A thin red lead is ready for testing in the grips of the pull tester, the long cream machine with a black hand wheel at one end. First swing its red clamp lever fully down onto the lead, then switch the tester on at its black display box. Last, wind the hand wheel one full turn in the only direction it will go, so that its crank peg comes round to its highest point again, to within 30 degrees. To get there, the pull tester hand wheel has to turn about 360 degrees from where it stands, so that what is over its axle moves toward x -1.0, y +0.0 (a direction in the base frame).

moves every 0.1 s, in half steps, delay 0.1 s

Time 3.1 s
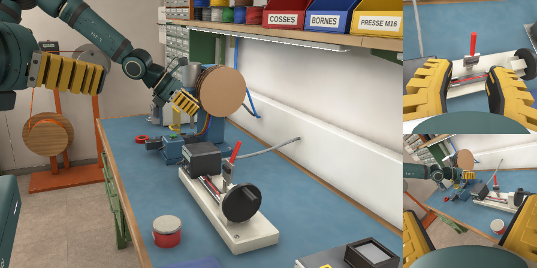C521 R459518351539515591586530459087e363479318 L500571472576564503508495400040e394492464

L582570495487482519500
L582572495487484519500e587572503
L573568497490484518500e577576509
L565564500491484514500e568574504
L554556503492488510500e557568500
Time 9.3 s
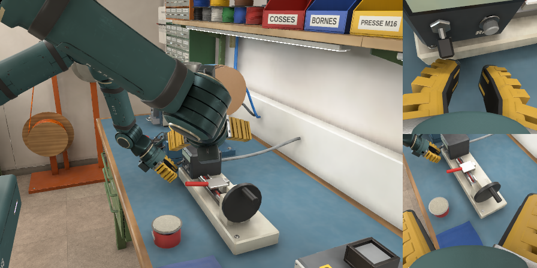C521 R508560388510556582598482501087e434488319 L478632493571571503504500400025e427521458

R565578545477480482500 L507472504
R565582545476482484500 L506474502
R561584545476482484500 L508482502
R555582543476482484500
R545572536480484485500
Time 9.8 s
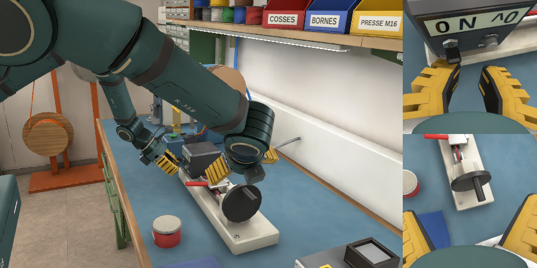C521 R525581400505572570592470524087e455502333 L479627494571571503505500400025e424518458

R531556527483488486500
R519542519489494490500
R510530514491496495500
R505514504
R502504501
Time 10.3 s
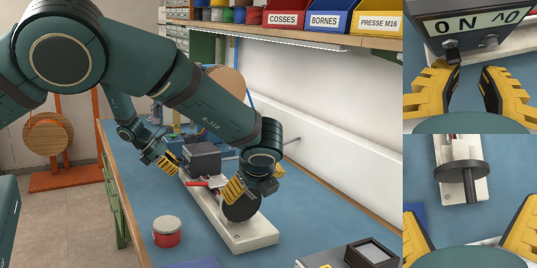C521 R532593406505579561587466536087e463512345 L479627494571571503504500400025e424518458

hold
hold
R501508504500500500460 L487496496500500500540
R504518508500500500460 L471490493500500500540
R504528512500500500460 L453474489500500500540
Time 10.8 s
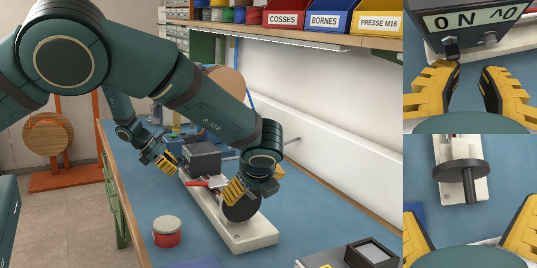C521 R532595407506579561587466536087e464514345 L476626493571571503504500400025e423516458

R506534515 L444456490499500502540
R505536516 L444434492499500504540
R506534515501500498462 L449418496500500506539
R506530513 L458408499499500508500e417418490
R505524510 L468408500499500508500
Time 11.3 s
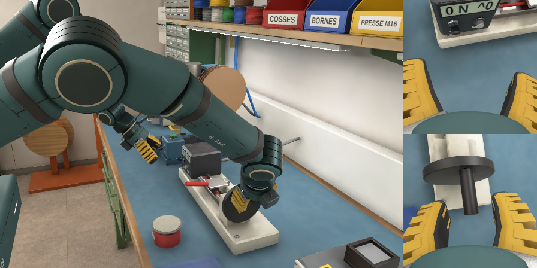C521 R534604411506579561587465536041e467520348 L463608492568573503504500400087e407498457

R503518509 L478418503499500508500
R503510505 L484434505
R501506503 L490454505499500504500
L493472502
R500502500 L499486502
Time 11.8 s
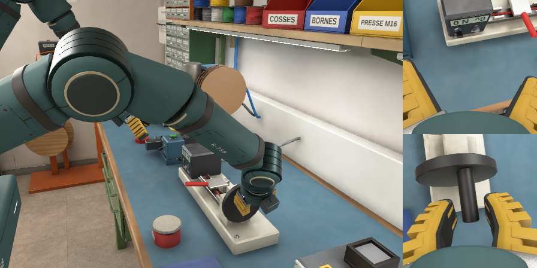C521 R534607412506579561587465536034e468522349 L459593492565576503505500400087e392487457

L500494500
hold
L500500500
R498500499500500500486
R487500496
R476500490
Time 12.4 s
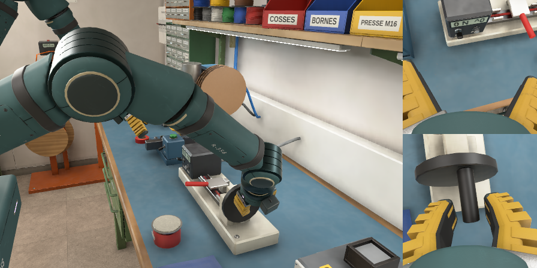C521 R534607412506579561587465536034e468522349 L458592493565576503504500400087e390486457

R467502485
R461508483
R458518482
R461524483
R467530485
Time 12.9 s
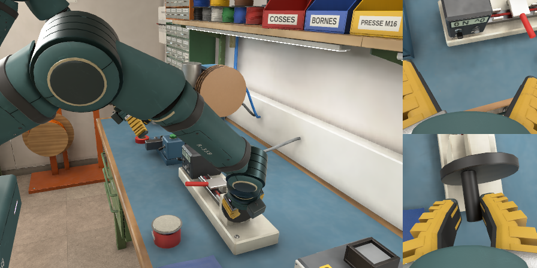C521 R525609409507579561587465536024e466517343 L459592493565576503504500400087e390486457

R470536488499500502507
R484540492
R494544498
R509540505
R520536509
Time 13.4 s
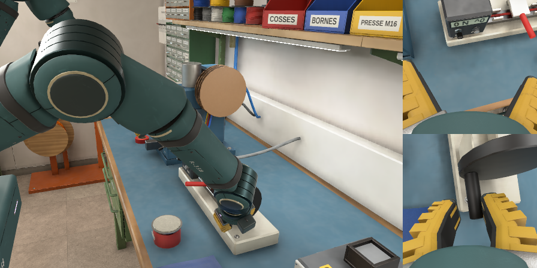C521 R523616407507578562586464535026e468521342 L458592493565576503504500400087e390486457

R530532512
R535530514
R539522517
R541516518
R544508519
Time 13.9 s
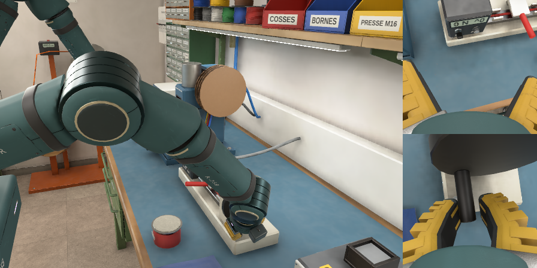C521 R530624410505579561587466536025e473532349 L458591492565576503504500400087e390486457

R548500522
R548490522
R546480521
R542472520
R537468516
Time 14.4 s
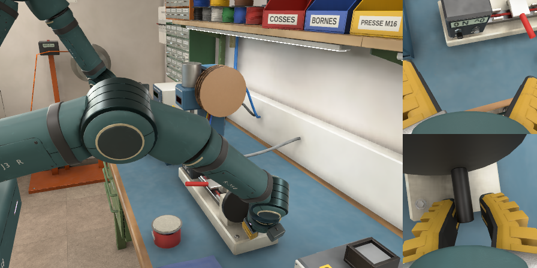C521 R540625414506579561587466536025e474540354 L459592493565576503505500400087e390486457

R529460514
R520454509
R508452502
R493454496
R480458491
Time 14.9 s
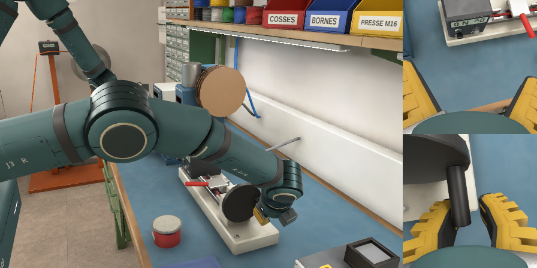C521 R546616417506579561587466536023e473537357 L459592493565576503504500400087e390486457

R468464487
R463472486
R463480486
R461484485
R457486484
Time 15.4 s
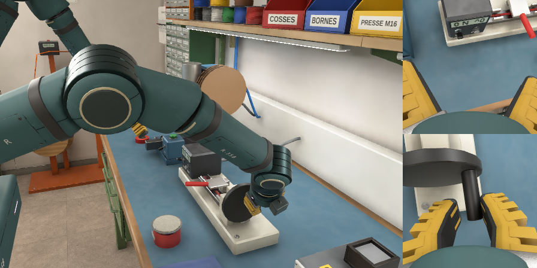C521 R539608414507579561587464535026e470527352 L459592493565576503504500400087e390486457

R457490484
R465500486
hold
hold
hold
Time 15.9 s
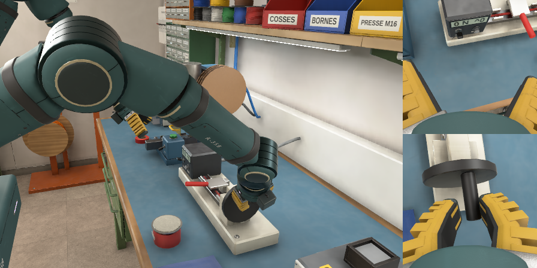C521 R532604411507578562586464535023e467519348 L458592493565576503504500400087e390486457

R496492488499500502540
R495472477500500500540
R490450465501500496540
R482438458502500494540
R474428451502500492540
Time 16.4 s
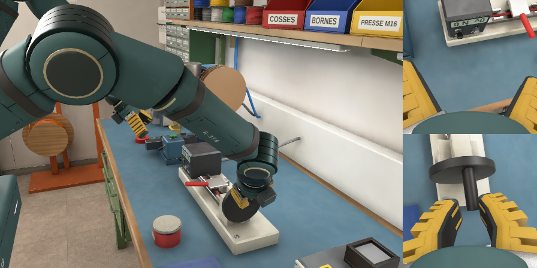C521 R530597406508578562586463535028e462511342 L459592493565576503504500400087e390486457

R469426452505500491540
R469438460504500493525
R472452470502500494500
R479464480502500494500
R485476487
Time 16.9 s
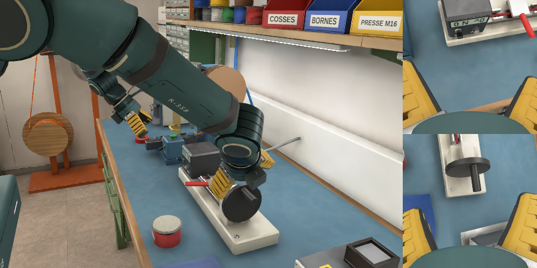C521 R523581396514575564583455534087e451499332 L458592493565576503504500400087e390486457

R492490493
R499498497500498500500
hold
hold
hold
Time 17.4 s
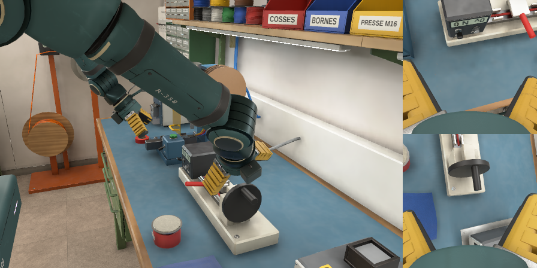C521 R522579395515575565582454534087e450498331 L459592493565576503504500400087e390486457

hold
hold
hold
hold
hold
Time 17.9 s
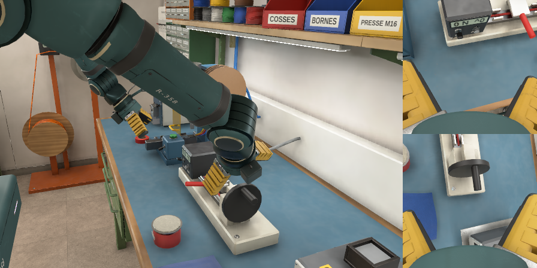C521 R522579394515575565582454534087e450498331 L458592493565576503504500400087e390486457

hold
hold
hold
hold
hold
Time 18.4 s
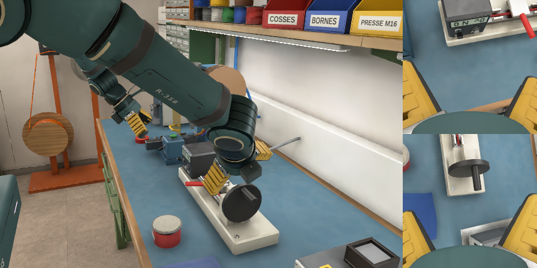C521 R522579394515575565582454534087e450498331 L458592493565576503504500400087e390486457

done
